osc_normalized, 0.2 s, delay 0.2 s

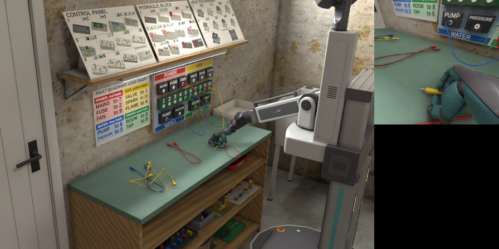R 580 25 -2, -8 50 -86, 99 12 -3, 6, tips 17 30 104, 18 67 105, 6 36 87, -9 31 79, -18 32 70. Base. Camera -425 2015 1027, 48 -79 -37, -85 -53 2

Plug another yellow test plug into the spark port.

[0.001, 0.005, 0.042, 0.000, 0.000, 0.000, 0.86, 0.000, 0.000, 0.000, 0.000, 0.000, 0.000, 0.000, 0.000, 0.000, 0.000, 0.000, 0.000, 0.000, 0.000, 0.000, 0.000, 0.000, 0.000]
